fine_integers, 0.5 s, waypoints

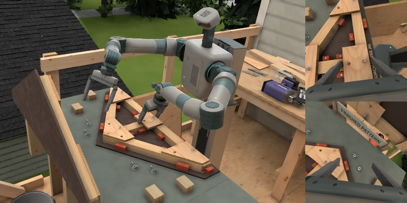R 729 56 161, 38 17 -91, 67 -73 15, 128. L 442 115 54, 9 -41 -91, -98 -22 0, 116. Base. Camera 1085 1395 977, -40 -77 -49, -91 41 9
72918,5649,16121,-28248,-11555,-6754,12767,44173,11490,5445,22113,-17701,4794,11561,0,0,0

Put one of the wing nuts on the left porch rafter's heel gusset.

72898,5659,16146,-28248,-11557,-6759,12767,44454,12224,11896,22606,-17327,5015,11561,0,-10,-2
